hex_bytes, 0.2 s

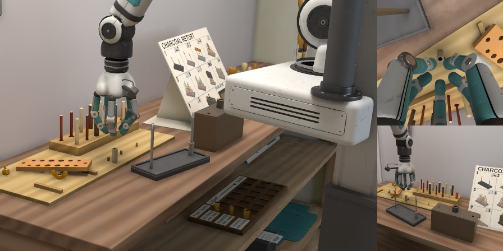R -159 478 1520, 0 100 1, -92 0 40, 27, tips 0 -22 146, 21 -7 146, 13 18 146, -12 17 147, -21 -7 146. Base. Camera 580, 2 29 96, 100 -6 0

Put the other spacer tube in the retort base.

80580C8207FC80F7EAD42800800800800800800800800800800800800800800800800800800
